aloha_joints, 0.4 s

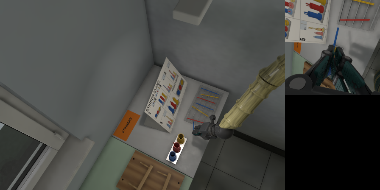R joints 132 48 3 131 18 36 29, 602 -389 190, 53 -2 -85, -85 3 -53, 5. Torso joints 802. Base. Camera 528 32 1467, 33 -34 -88, -86 -49 -13
[2.298, 0.844, 0.047, 2.281, 0.311, 0.637, 0.508, 0.04, 0.802, 0.000, 0.000, 0.000]

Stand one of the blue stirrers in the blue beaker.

[2.213, 0.929, 0.316, 2.330, 0.522, 0.802, 0.865, 0.00, 0.802, 0.000, 0.000, 0.000]
